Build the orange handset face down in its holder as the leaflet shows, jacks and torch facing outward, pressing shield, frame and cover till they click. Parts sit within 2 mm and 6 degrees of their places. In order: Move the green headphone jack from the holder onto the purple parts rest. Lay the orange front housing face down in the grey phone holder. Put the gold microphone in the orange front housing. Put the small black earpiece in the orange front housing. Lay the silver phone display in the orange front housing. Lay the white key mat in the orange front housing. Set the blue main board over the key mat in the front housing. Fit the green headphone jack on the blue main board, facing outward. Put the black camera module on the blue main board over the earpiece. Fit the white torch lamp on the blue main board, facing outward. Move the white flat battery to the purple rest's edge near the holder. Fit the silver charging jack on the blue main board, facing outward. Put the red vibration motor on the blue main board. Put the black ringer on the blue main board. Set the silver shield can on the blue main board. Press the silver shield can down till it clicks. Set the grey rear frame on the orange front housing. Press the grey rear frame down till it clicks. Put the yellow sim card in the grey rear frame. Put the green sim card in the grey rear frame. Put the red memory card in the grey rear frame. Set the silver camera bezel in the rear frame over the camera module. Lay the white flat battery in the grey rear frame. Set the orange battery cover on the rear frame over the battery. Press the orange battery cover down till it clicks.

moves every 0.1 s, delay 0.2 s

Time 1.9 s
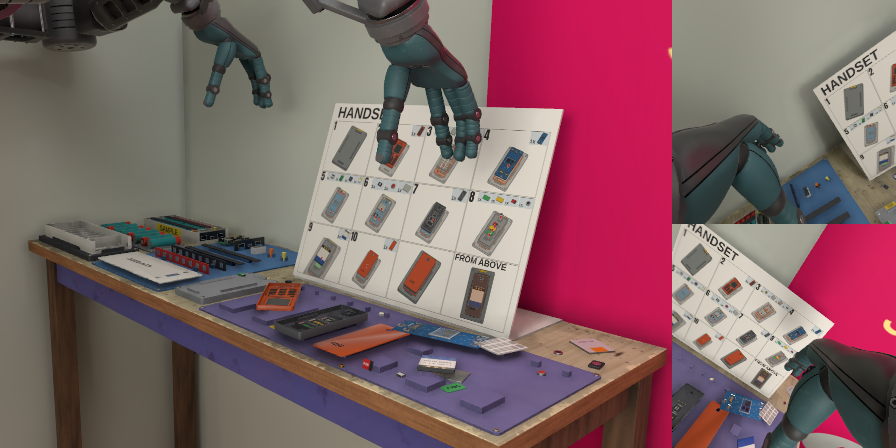C510 R520513448500600501572500569096t515488623i521606624m504606625r487607622e451404391 L456501551499600500428499431096t515512623i521394624m504394625r487393622e368466592

hold
Rm500498500
Ri498500500m500481499r500489501
Ri496500500m500456485r500458494
Ri495500500m502445462r502437467
Rm502459456r503449447
Ri498500500m502482469r502478457
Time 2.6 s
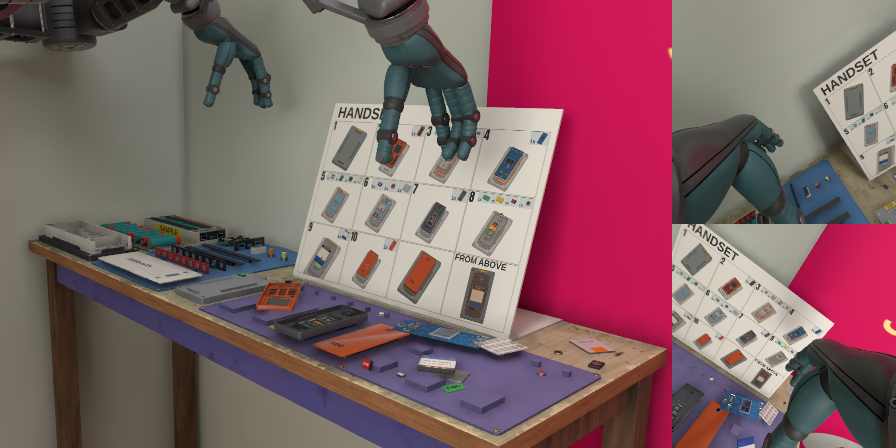C510 R520513448500600501572500569086t515488623i518605624m504572617r487577620e451404391 L456501551499600500428499431096t515512623i521394624m504394625r487393622e368466592

Rr501496479
Rm500499494r500499493
Rm500500496r500500495
R500498500 L500498500
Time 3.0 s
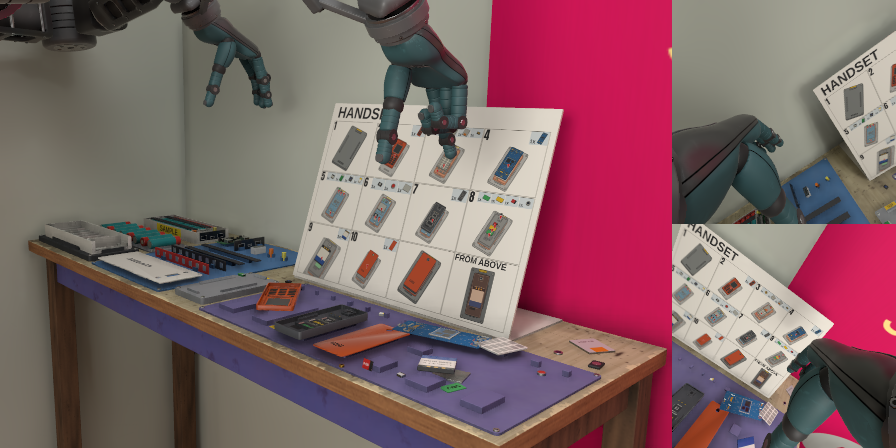C510 R520513448500600501572500569071t515488623i516605624m506543578r490540570e451404391 L456501551499600500428499431096t515512623i521394624m504394625r487393622e368466592

R500493500e500493500 L500493500e500493500
R500487500m500500499e501486500 L500487500e500486500
R500481500e501480500 L500480500e500480500
R500476500e499478500 L500476500e500478500
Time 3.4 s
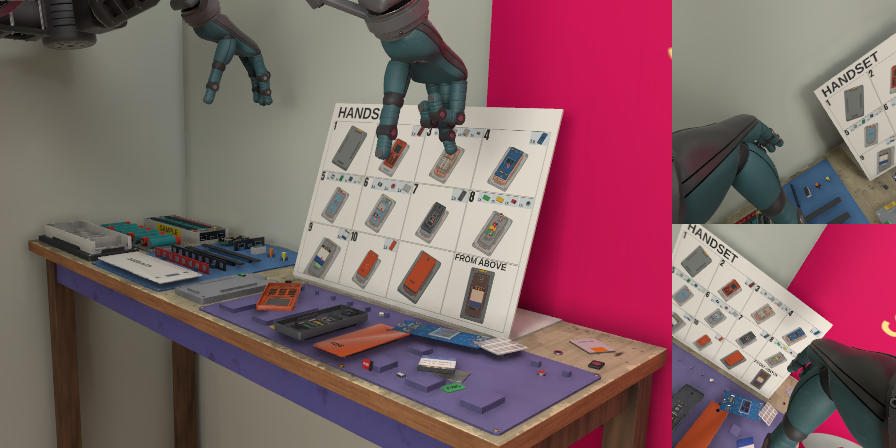C510 R520511448500600501572500569072t515488623i515605624m506543575r490540566e451403391 L456499551499600500428499431096t515512623i521394624m504394625r487393622e368465592

R500472500e496476500 L500472500e501475500
R500474500e497477500 L500475500e501477500
R500478500e500479500 L500478500e500479500
R500479500e501479500 L500480500e500479500
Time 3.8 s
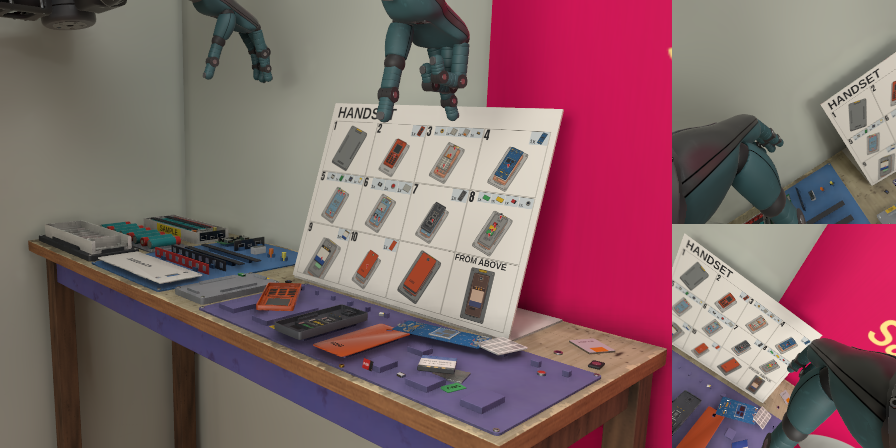C510 R521500448500600501572500569072t515488623i515605624m506543574r490540566e450394391 L456488551499600500428499431096t515512623i521394624m504394625r487393622e368456592

R500479500e501479500 L500479500e500478500
R500479500e500478500 L500478500e500478500
R500479500e500479500 L500478500e500479500
R500479500e500479500 L500479500e500479500
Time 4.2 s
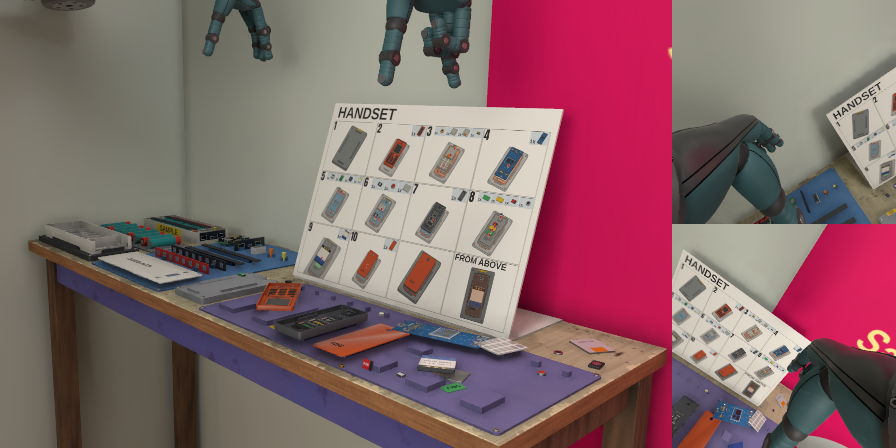C510 R521491448500600501572500569072t515488623i515605624m506543574r490540566e450385391 L456479551499600500428499431096t515512623i521394624m504394625r487393622e369447592

R500480500e501479500 L500481500e500479500
R500479500e500478500 L500479500e500478500
R500479500e500479500 L500478500e500479500
R500479500e500479500 L500479500e500480500
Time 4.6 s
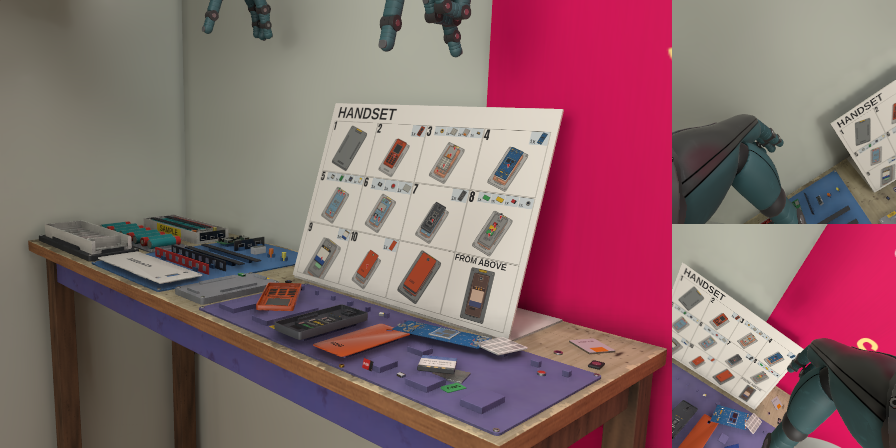C510 R521483448500600501572500569072t515488623i515605624m506543574r490540566e450376391 L456471551499600500428499431096t515512623i521394624m504394625r487393622e369438592

R500482500e502480500 L500483500e500481500
R500487500e505482501 L500488500e499483500
R500494500 L500494500
L500498500
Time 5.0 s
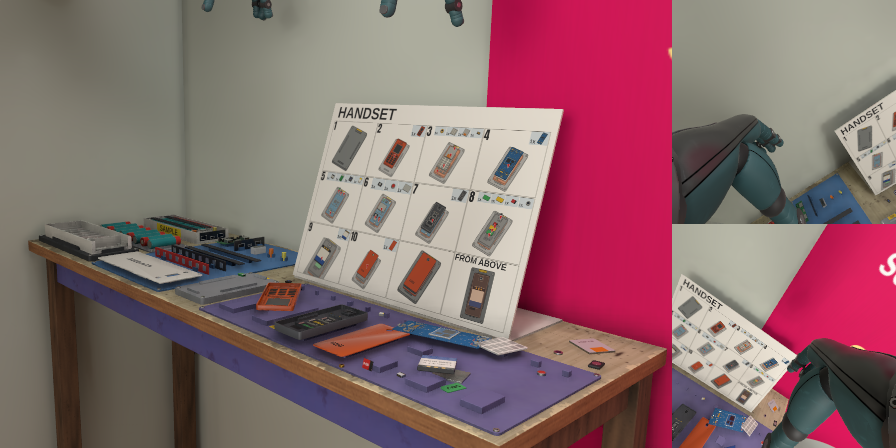C510 R520474448500600501572500569072t515488623i515605624m506543574r490540566e451366391 L456462551499600500428499431096t515512623i521394624m504394625r487393622e368428592

hold
hold
hold
hold
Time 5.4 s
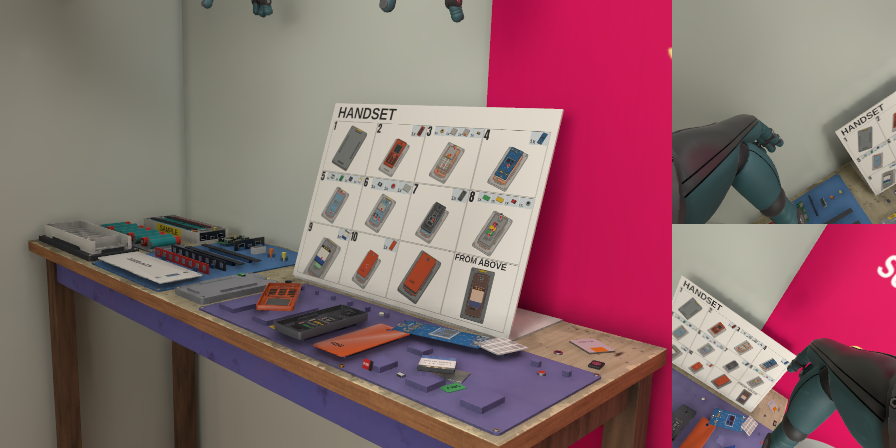C510 R520474448500600501572500569072t515488623i515605624m506543574r490540566e451365391 L456462551499600500428499431096t515512623i521394624m504394625r487393622e368427592

R500500501
R500501503501500500500
R501502507503500500500
R501504512504500500500
R501506517506500500500
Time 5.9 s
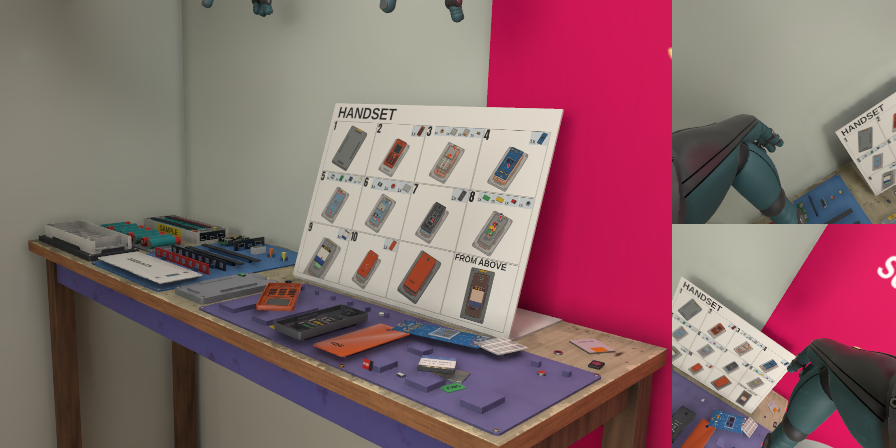C510 R521474449500600502572499569072t515488623i515605624m506543574r490540566e452365391 L456462551499600500428499431096t515512623i521394624m504394625r487393622e368427592

R502508521507501501500
R502510525508501501500
R502511527509502501500
R502512529511503501500
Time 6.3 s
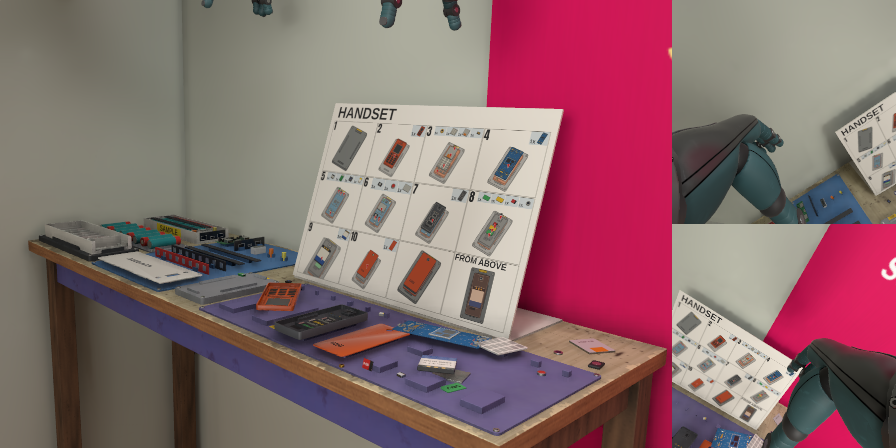C510 R521477457499599510573494568072t515488623i515605624m506543574r490540566e456369390 L456462551499600500428499431096t515512623i521394624m504394625r487393622e368427592

R503513530512505501500e521524495
R504514529512507502500e521528494
R504516527511509503500e521532493
R504518525510510504500e520536492
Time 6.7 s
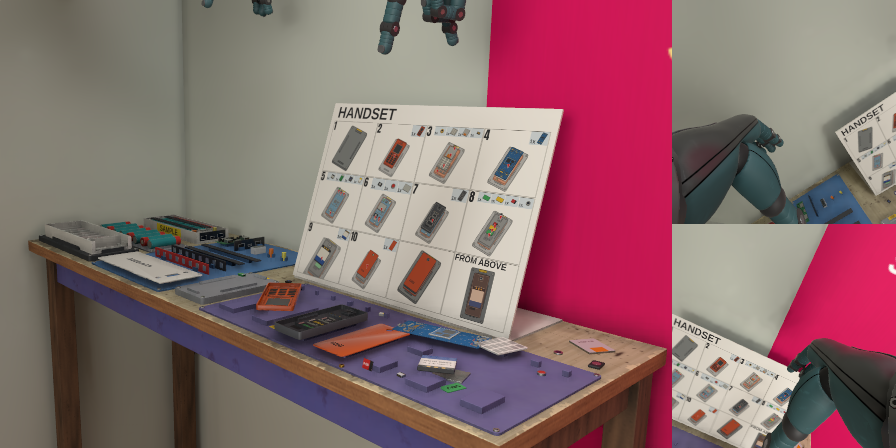C510 R522482470498597525576485563072t515488623i515606624m506543574r490540566e464377389 L456462551499600500428499431096t515512623i521394624m504394625r487393622e368427592

R503520523509511504500e519539492
R501522519508512505500e516542491
R499524515507512506500e513545490
R497525513505511506500e510548489
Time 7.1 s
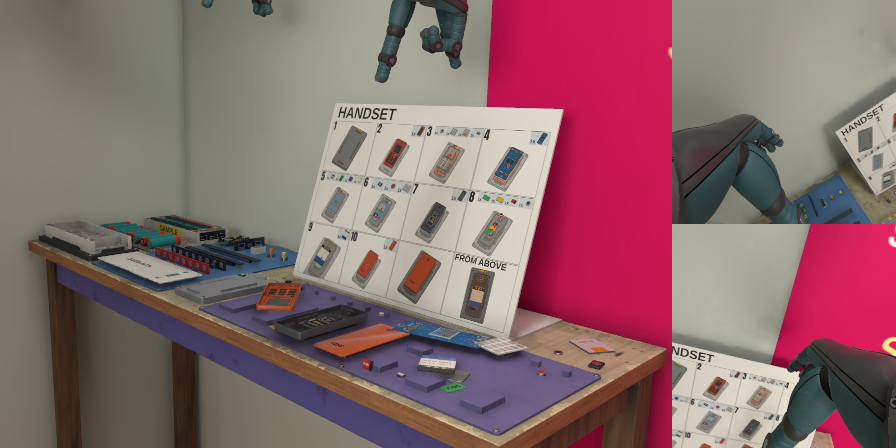C510 R523489480497592539586482549072t515488623i515606624m506543574r490540566e473391387 L456462551499600500428499431096t515512623i521394624m504394625r487393622e368427592

R494525511503508505500e506550489
R491524509501505504500e501552488
R488521508499502503500e496553486
R487517509498499501500
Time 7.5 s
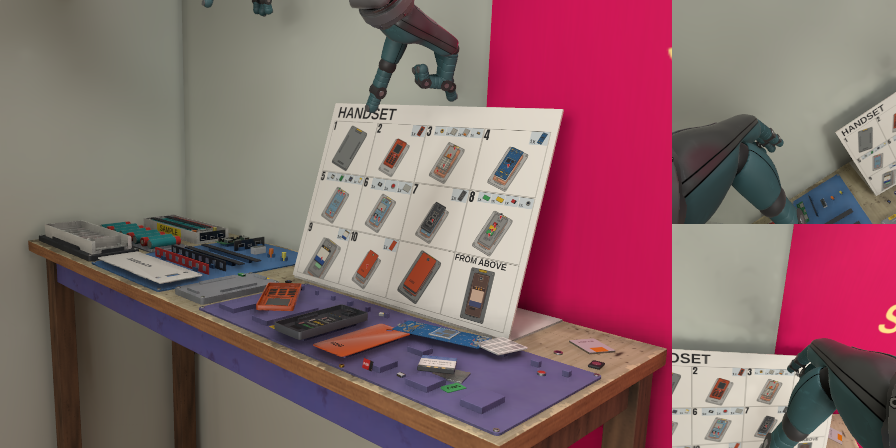C510 R522499486495589545593487535072t515488623i515606624m506543574r490540566e477410382 L456462551499600500428499431096t515512623i521394624m504394625r487393622e368427592

R487514508498496498500e488551489
R488512505498494496500e484548490
R490509502497494495500e479549490
R492508498496494495500e474550491
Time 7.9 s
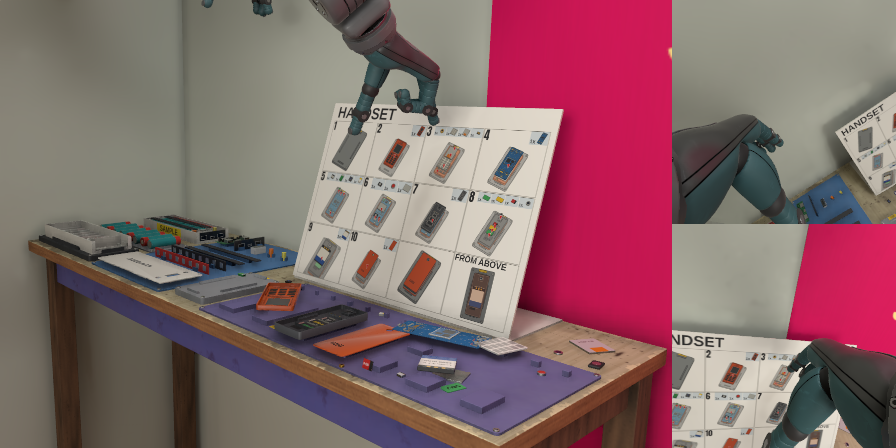C510 R516506489494590542592488538072t515488623i515606624m506543574r490540566e474432377 L456462551499600500428499431096t515512623i521394624m504394625r487393622e368427592

R493508494496494495500e471547493
R495509489495495496500e468544494
R495510484495495496500e464542496
R495510481495495496500e461539497
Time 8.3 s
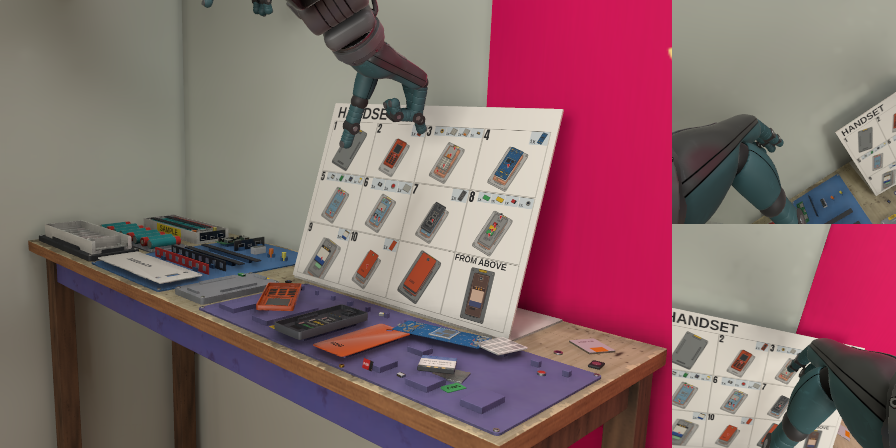C510 R513510487497593537587484546072t515488623i515606624m506543574r490540566e464452373 L456462551499600500428499431096t515512623i521394624m504394625r487393622e368427592

R495513477494496496500e459536499
R494514474493496497500e459533501
R493514472493496498500e458529503
R492515470493496498500e457526504
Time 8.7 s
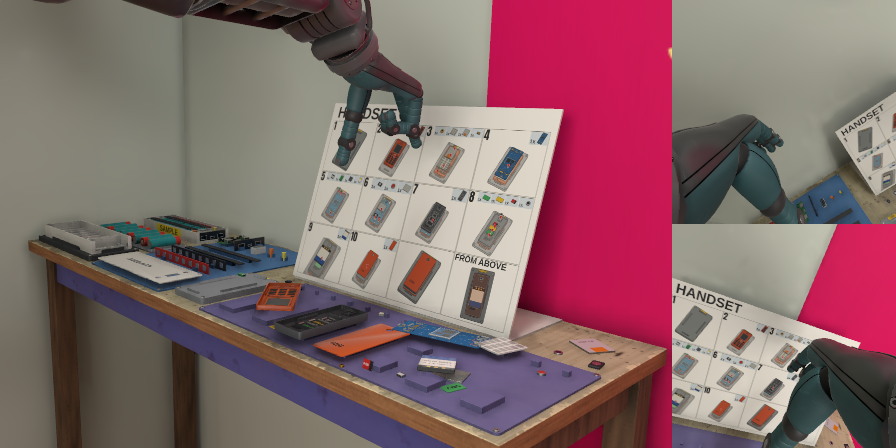C510 R512514479500596530583484553072t515488623i515606624m506543574r490540566e448468372 L456462551499600500428499431096t515512623i521394624m504394625r487393622e368427592

R491515468493496498500e457522506
R490516467493497499500e458519507
R488515467493497499500e460515508
R487515468493496499500e462513508
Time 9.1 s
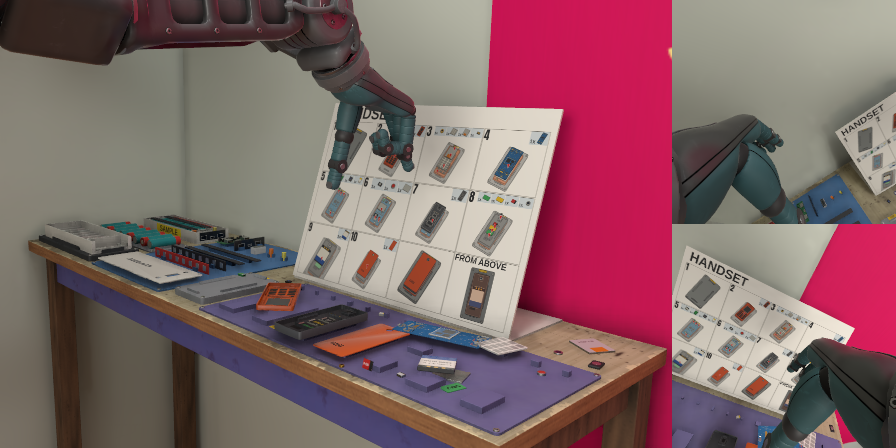C510 R508520466501598520580487559072t515488623i515606624m506543574r490540566e430479373 L456462551499600500428499431096t515512623i521394624m504394625r487393622e368427592

R486515469493496500500e464510509
R486514470494497501500e467508509
R485513472495497500500e469506509
R485512474495497500500e471505509
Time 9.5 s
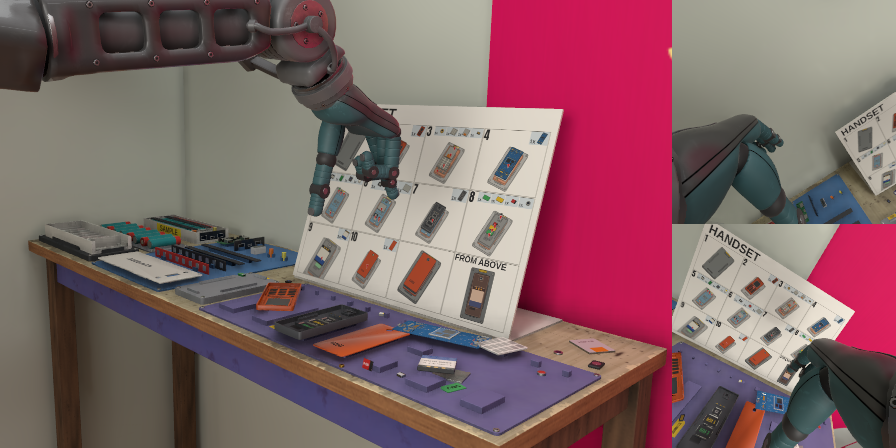C510 R503527452501599511577492564072t515488623i515606624m506543574r490540566e414485376 L456462551499600500428499431096t515512623i521394624m504394625r487393622e368427592

R485511476495497501500e475503509
R487509479496498501500e479502508
R488508482497498501500e481501507
R489506485497498501500e485501506
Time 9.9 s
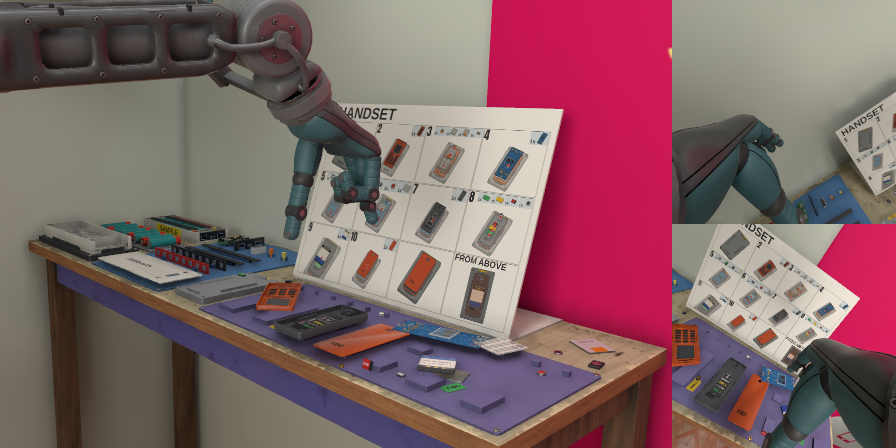C510 R497531441501600504574497567072t515488623i515606624m506543574r490540566e402487380 L456462551499600500428499431096t515512623i521394624m504394625r487393622e368427592

R492505489e488500505
R495503492498499500500e491500504
R496502495e495500502
Re498500501
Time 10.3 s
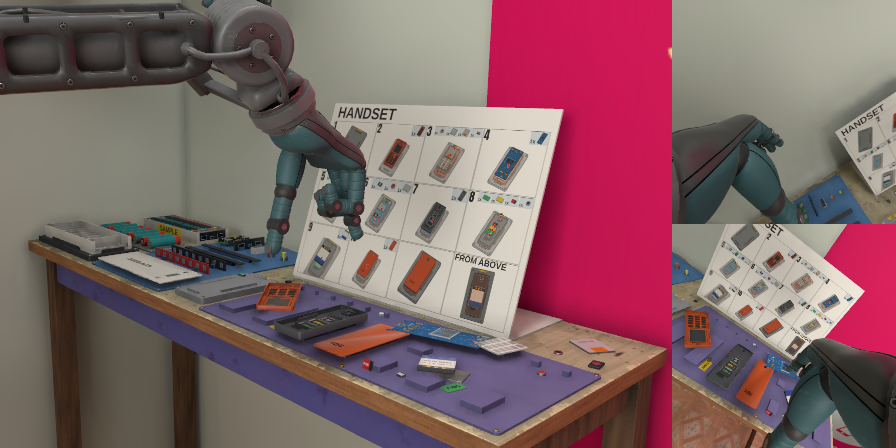C510 R494534435500600501572499569072t515488623i515606624m506543574r490540566e395487382 L456462551499600500428499431096t515512623i521394624m504394625r487393622e368427592

hold
hold
hold
Rt500502501i500498501 L488500489
Rt500512501i500489501 L476500477
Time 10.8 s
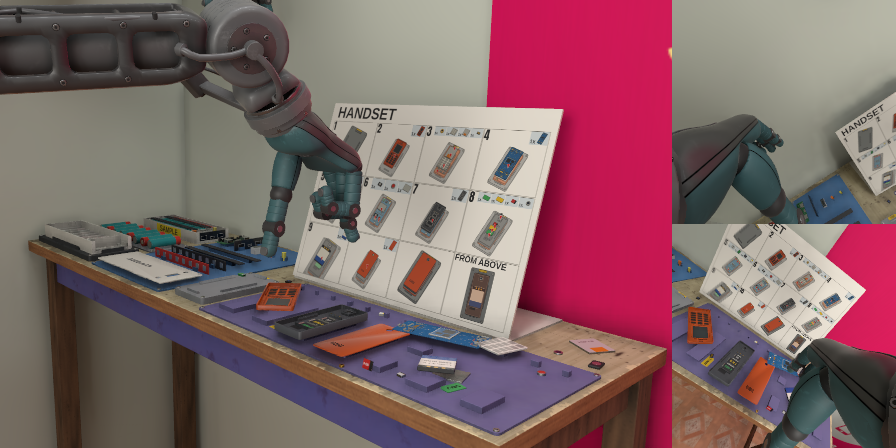C510 R493534434500600500572500569072t515488623i515606624m506543574r490540566e393487383 L456462551499600500428499431096t515512623i521394624m504394625r487393622e368427592

R500500499i500488501 L467500469e499498501
Rt500513501i500488499 L465500468e499483500
Ri500488489 L464500467e500466499
Rt500503498i500493493 L464500467e502460496
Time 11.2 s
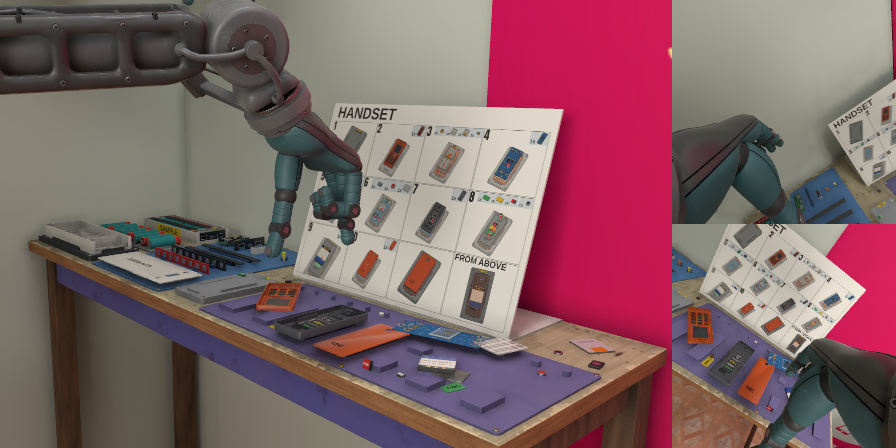C510 R493534434500600500572500569058t515496625i516595625m506543574r490540566e393487383 L448462543499600500428499431096t515512623i521394624m504394625r487393622e368427592

Rt500506493i499496492 L467500468e504460493
R500501500t500505493i500499496 L471501473e505471492
Rt500503493 L482500484
Rt500503492i500499498 L493500494
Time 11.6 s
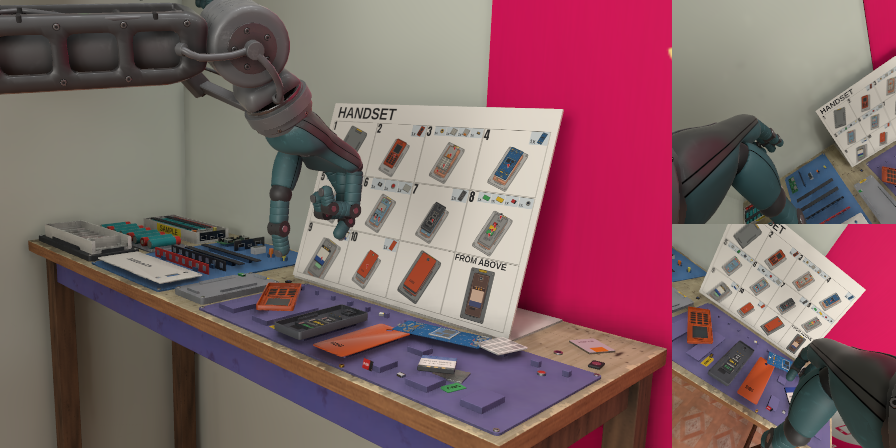C510 R493534434500600500572500569043t515506623i515584617m506543574r490540566e393487383 L434462529500600500428500430096t515512623i521394624m504394625r487393622e369412590

Rt500503499i500496499
Rt500501498i499500500
Rt500500498i500501500 B501500500
B509500500
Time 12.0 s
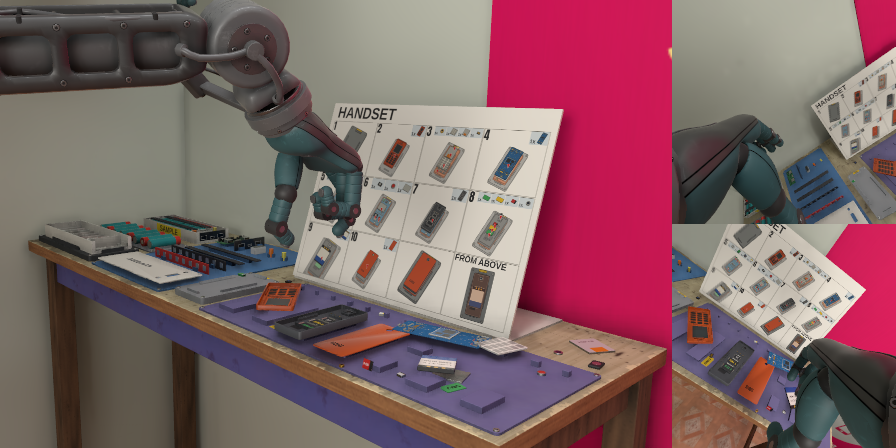C510 R493534434500600500572500569036t516511615i515580613m506543574r490540566e393487383 L429462525499600500428499430096t515512623i521394624m504394625r487393622e370409589

Rt499500498 B524500500
B540500500
B551500500
B556500501
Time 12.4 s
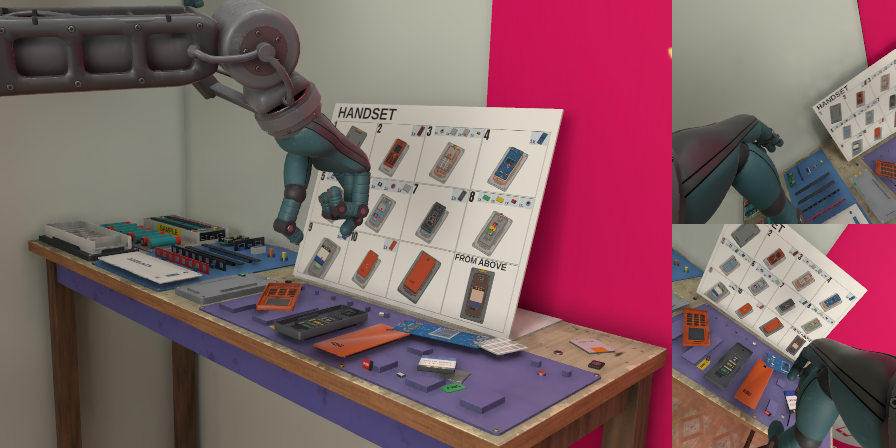C510 R497535438500600500572500569036t515511612i515582613m506543574r490540566e396487386 L433462529499600500428499430096t515512623i521394624m504394625r487393622e373409592

B554500501
B545500500
B530500500
B513500500
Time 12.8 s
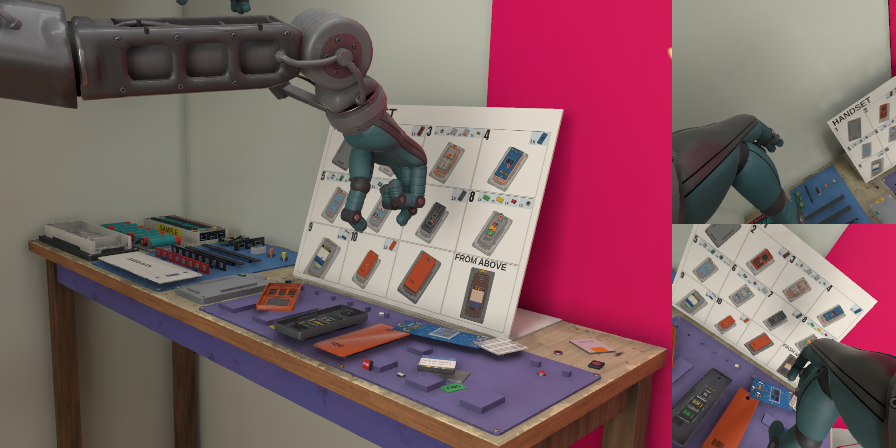C510 R514534454500600500572500569036t515511612i515582613m506543574r490540566e412487401 L450462545499600500429499430096t515512623i521394624m504394625r487393622e388409607

hold
hold
hold
hold
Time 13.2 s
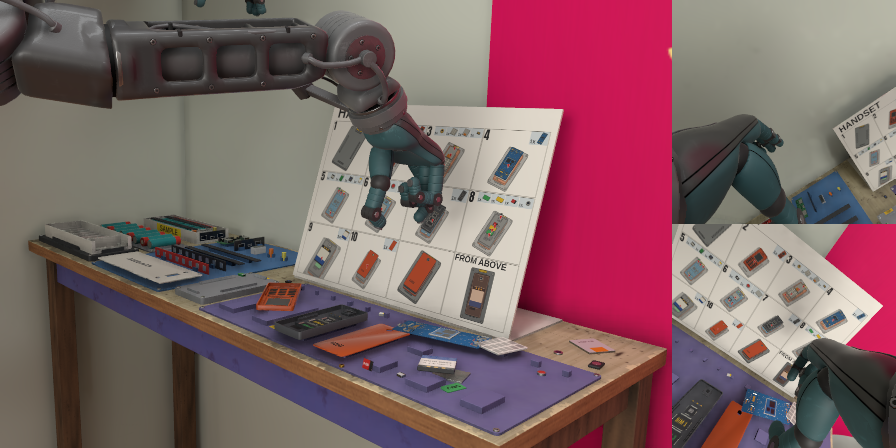C510 R517534458500600500572500569036t515511612i515582613m506543574r490540566e418487407 L453462549499600500428499430096t515512623i521394624m504394625r487393622e394409613

hold
hold
R489500516500491500500t502511494i502488494
R477500532500480500500t502512494
R467505544501473501500i501490496
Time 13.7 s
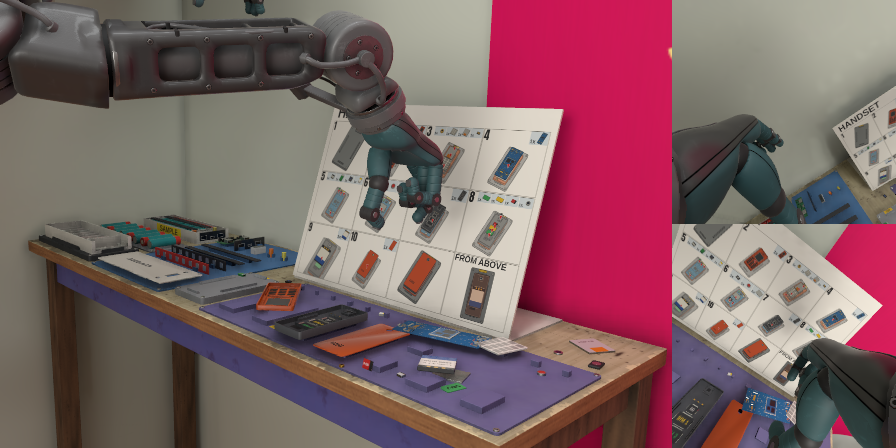C510 R517534458500600500572500569036t515511612i515582613m506543574r490540566e418487406 L453462548499600500428499430096t515512623i521394624m504394625r487393622e394409612

R464511548501470501500t501510498i501490499
R463516550501469501500i500495500e518502496
R463519550501469501500t501506500i501495500
R463520550502470501500i500499500
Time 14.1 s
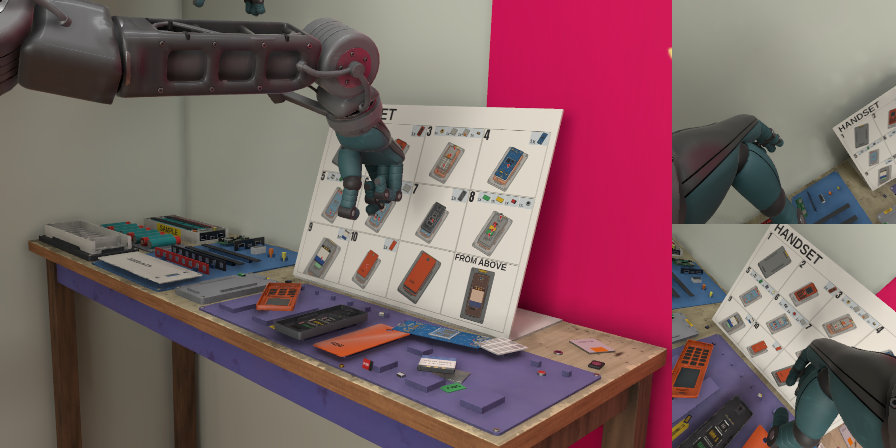C510 R503537476500600500539500592014t517526606i517566608m506543574r490540566e423485402 L453462549499600500428499430096t515512623i521394624m504394625r487393622e394409612

R464521549502470501500t500499499i501494498m500500499r500500499
R464522549502470501500t500499500i500497500m500501500r500501500e531515515
R464523549502470500500t500502500e530518522
R464524549502470500500t500503501m500500501r500500501e529519528
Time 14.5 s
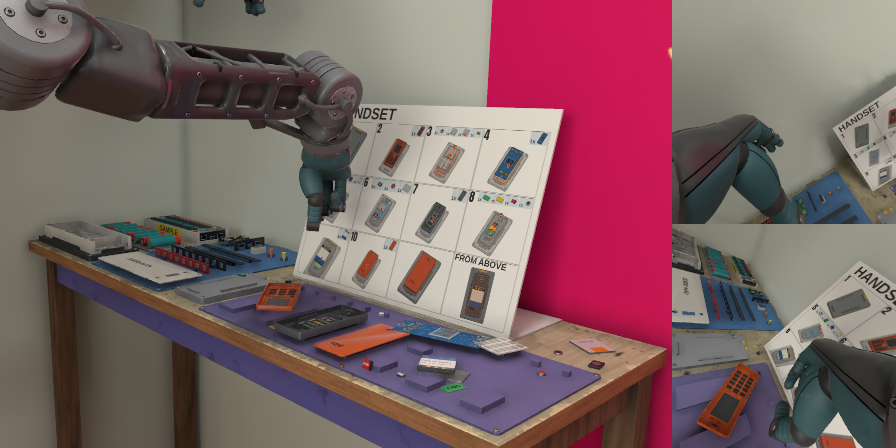C510 R489545494499600501502499600008t518530606i518564607m506543574r490540566e432488404 L453462548499600500428499430096t515512623i521394624m504394625r487393622e394409612

R465525548501471500500t500505499i501494498m500500499r500500499e529519534
R466527547501471501500t501510495i502488494m500500497r500500497e526520540
R466529545502473501500t500501499i500498499m500500501r501500500e521518543
R473527536502478500500t500498501i499505502m500500502r500500501e515514538
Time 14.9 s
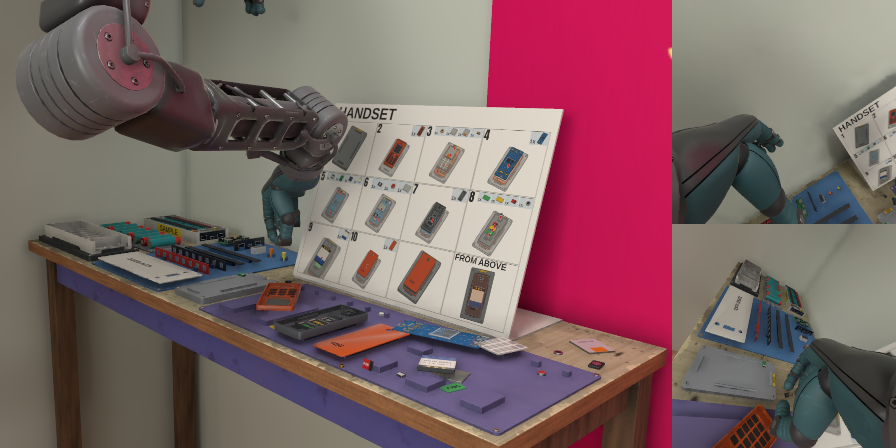C510 R474555514498600502460498592005t517532606i518561608m506543574r490540566e444496415 L453462549499600500429499430096t515512623i521394624m504394625r487393622e394409612

R480522526501484500500e509509530
R490513513500492500500t500498502
R496505505t500499501
R500501499
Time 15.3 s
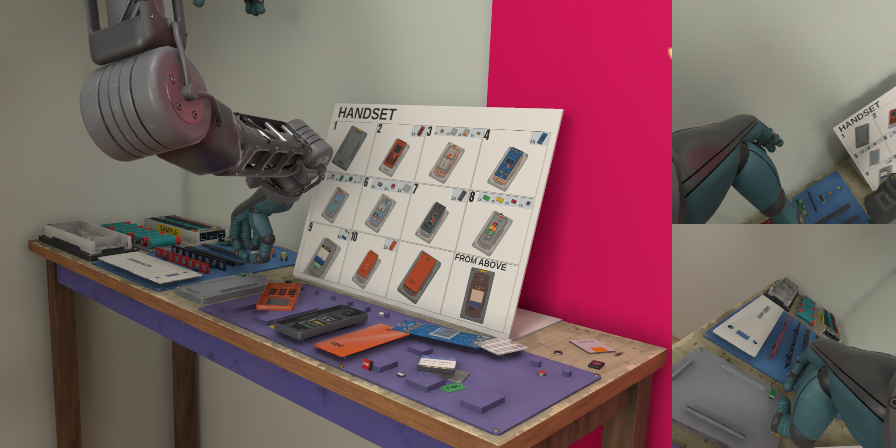C510 R463566529498600503433497574003t518534605i518560607m506543574r490541566e451502430 L453462549499600500429499430096t515512623i521394624m504394625r487393622e394409612

hold
hold
hold
R498504497501498500500
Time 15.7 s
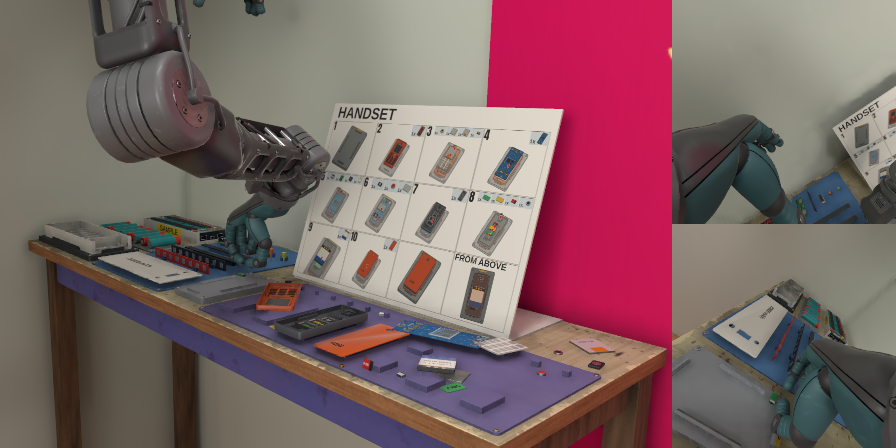C510 R462567530498600502431497572004t518533606i518561608m506544574r490541566e451502432 L453462549499600500428499430096t515512623i521394624m504394625r487393622e394409612

R495508496501496500500
R496509496
R498507499
R500504500
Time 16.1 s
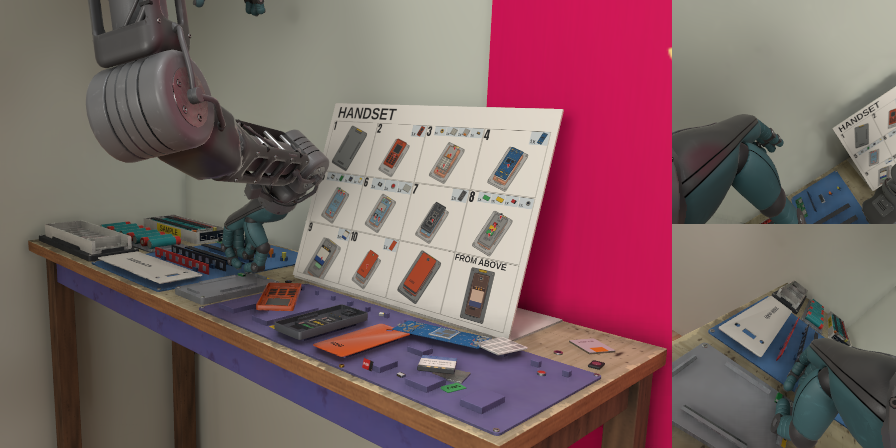C510 R461569529497600503429496570004t518533606i518561608m506544574r490541566e451502432 L453462549499600500428499430096t515512623i521394624m504394625r487393622e394409612

hold
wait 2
Rt500505500i501495500
hold
hold
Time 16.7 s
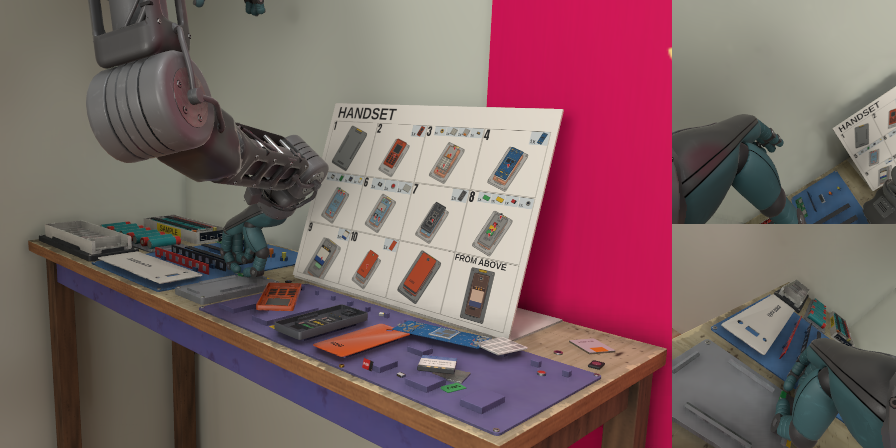C510 R461571529497600503429496570004t518533606i518561608m506544574r490541566e451502432 L453462549499600500428499430096t515512623i521394624m504394625r487393622e394409612

Rt500499499i500499499
Rt500502498i500497498m500500498r500500499
Rt501504497i501495497m500500497r500500497
Rm500500497
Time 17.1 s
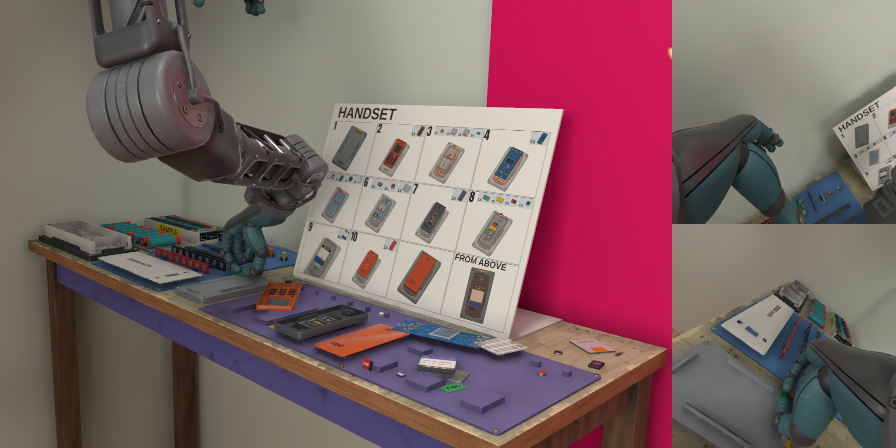C510 R461570529497600503429496570001t518535607i519559608m506543574r490541566e451502432 L453462549499600500428499430096t515512623i521394624m504394625r487393622e394409612

Rt501505497i501494497m500500497r500500497
Rm500500497r500500497
Rm500500497
R500499500i501495498m500500497r500500497
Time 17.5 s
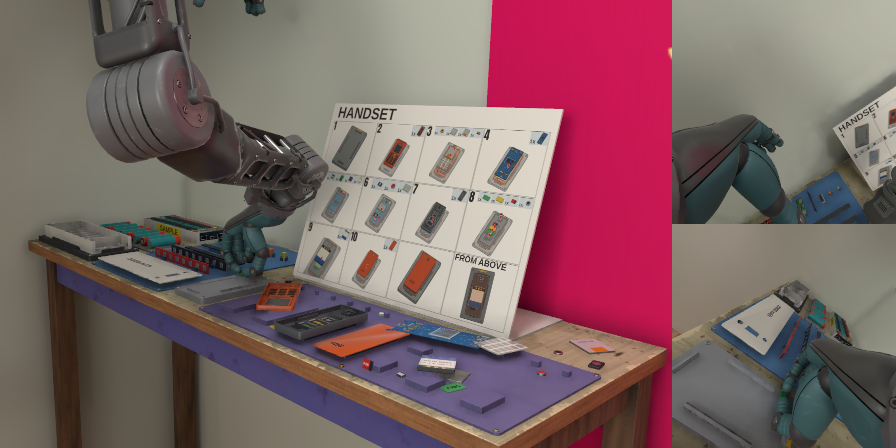C510 R461571529497600503429496570001t518535606i519558608m506544570r490541562e451502432 L453462549499600500428499430096t515512623i521394624m504394625r487393622e394409612

R500496500
R500492500m500500497r500501497
R500487500
R500487500m500500497r500501498
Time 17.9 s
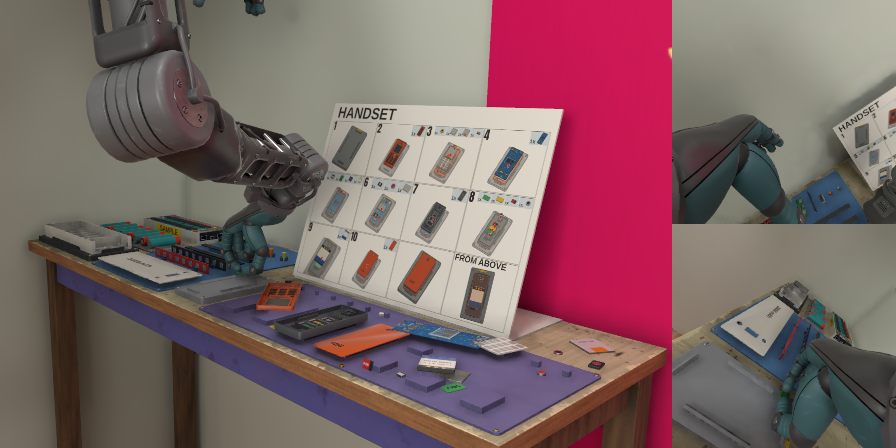C510 R461569529497600503429496570001t518534606i519558608m506544567r490541559e451502432 L453462549499600500428499430096t515512623i521394624m504394625r487393622e394409612

hold
R500498500
Rm500501499r500501499
hold
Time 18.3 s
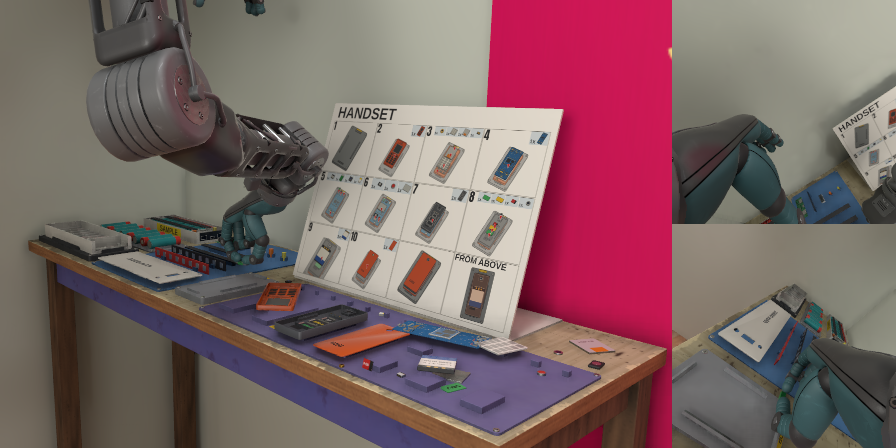C510 R461566529497600503429496570001t518535606i519558608m506544564r490542556e452502430 L453462549499600500428499430096t515512623i521394624m504394625r487393622e394409612

R501497492
R501493477499501501500
R502493460498502501500
R502497449498503502500e492483459
R502502446498503502500e490480458
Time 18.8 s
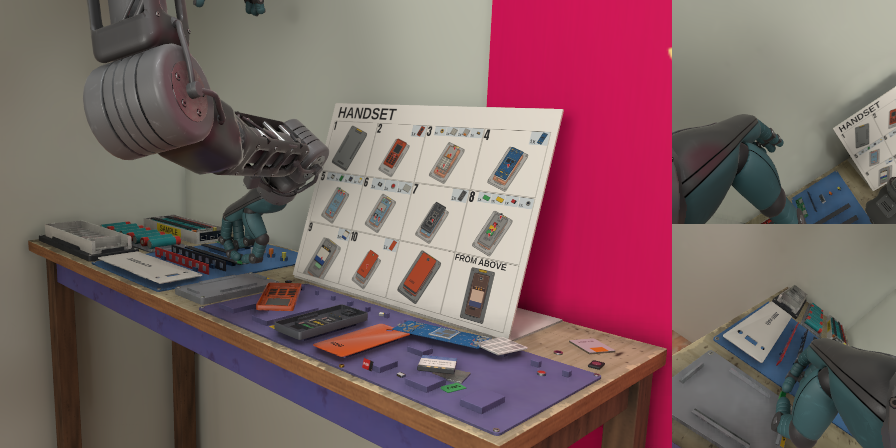C510 R461564525497600503429496570002t518535606i519558608m506545563r490543556e452500427 L453462549499600500428499430096t515512623i521394624m504394625r487393622e394409612

R502506445498503502500e491478461
R503510452499502502500e493479468
R502513462499502501500
R501511477
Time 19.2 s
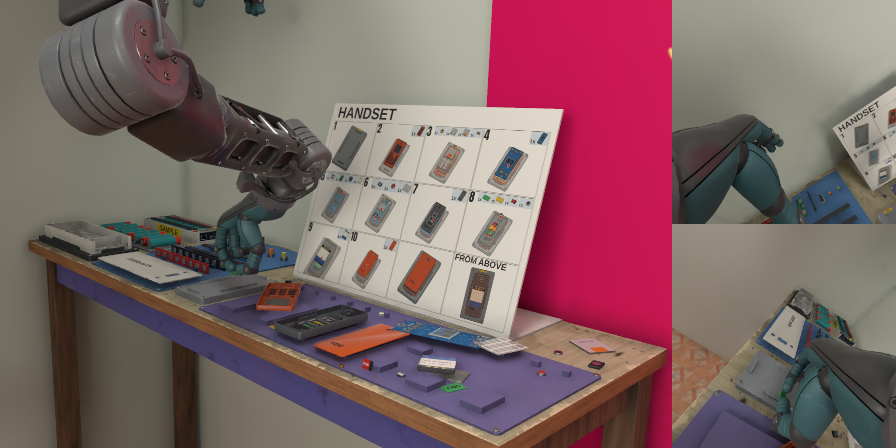C510 R462564503495600500432496573002t518535606i519558608m506545563r490543556e448492410 L453462549499600500428499430096t515512623i521394624m504394625r487393622e394409612

R500506490
R501501498
hold
hold
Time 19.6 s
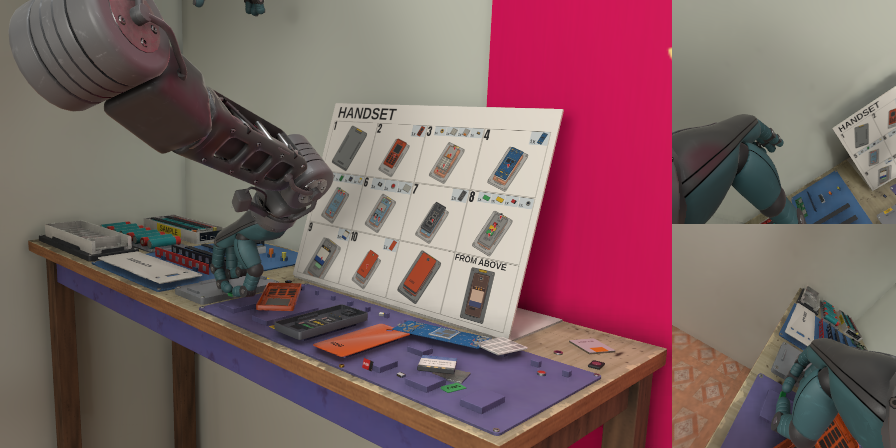C510 R462568492494600500434496575002t518535606i519558608m506545563r490543556e447487403 L453462549499600500428499430096t515512623i521394624m504394625r487393622e394409612

hold
R499503500
R499506500
R499506500
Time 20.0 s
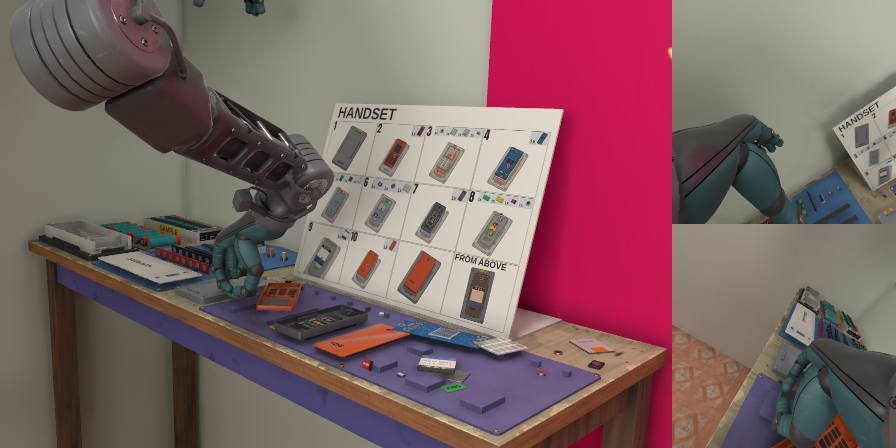C510 R462568492494600500434496575002t518535606i519558608m506545563r490543556e447487403 L453462549499600500428499430096t515512623i521394624m504394625r487393622e394409612

R500504500
hold
hold
hold
